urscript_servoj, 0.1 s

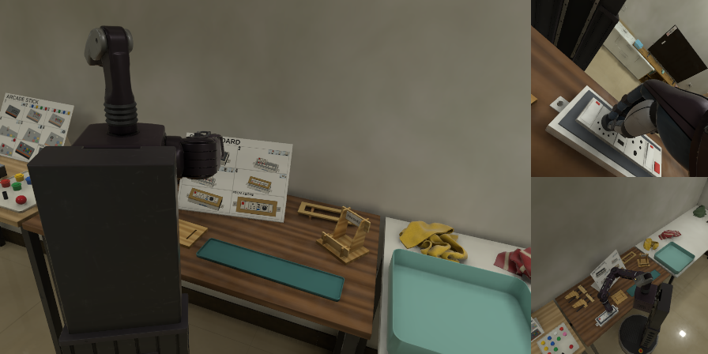R joints 74 14 -97 98 108 -67 -74, 318 84 73, 1 1 -100, -87 50 0, 0, tips 12 31 105, 20 44 105, 5 41 105, -9 34 55, -18 33 50. Torso joints 735. Base. Camera -726 -153 722, 88 -20 -44, -19 -98 7
servoj([1.2867, 0.2408, -1.6936, 1.7062, 1.8872, -1.1765, -1.2866])
rq_move(255)
set_thumb([0.012, 0.031, 0.105])
set_index([0.020, 0.044, 0.105])
set_middle([0.005, 0.041, 0.105])
set_ring([-0.009, 0.034, 0.055])
set_little([-0.018, 0.033, 0.050])
set_torso([0.735])
set_base([0.000, 0.000, 0.0000])

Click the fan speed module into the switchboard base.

servoj([1.2685, 0.2368, -1.7046, 1.6852, 1.8773, -1.1725, -1.3052])
rq_move(254)
set_thumb([0.013, 0.040, 0.101])
set_index([0.019, 0.041, 0.104])
set_middle([0.005, 0.039, 0.103])
set_ring([-0.009, 0.034, 0.052])
set_little([-0.018, 0.033, 0.047])
set_torso([0.734])
set_base([0.000, 0.000, 0.0001])
